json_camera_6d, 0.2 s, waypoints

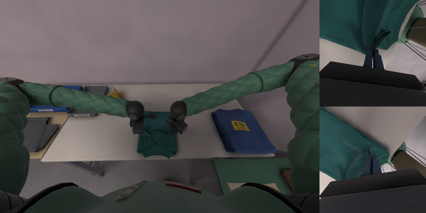R 94 155 655, 1 66 75, 69 54 -48, 4. L -116 154 656, 0 66 75, 2 75 -66, 5. Base. Head 0 49. Camera 725, 0 -65 -76
{"right": {"position": [0.094, 0.155, 0.655], "rotation": [0.722, -0.522, 0.454, 0.692, 0.537, -0.482], "gripper": 0.004}, "left": {"position": [-0.116, 0.154, 0.656], "rotation": [1.000, -0.016, 0.010, 0.019, 0.753, -0.657], "gripper": 0.005}, "base": [0.000, 0.000, 0.000], "head": [0.000, 0.850]}

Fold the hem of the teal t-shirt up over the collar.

{"right": {"position": [0.094, 0.191, 0.661], "rotation": [0.715, -0.524, 0.462, 0.699, 0.536, -0.474], "gripper": 0.000}, "left": {"position": [-0.116, 0.190, 0.662], "rotation": [1.000, -0.016, 0.011, 0.019, 0.752, -0.659], "gripper": 0.007}, "base": [0.000, 0.000, 0.000], "head": [0.000, 0.847]}
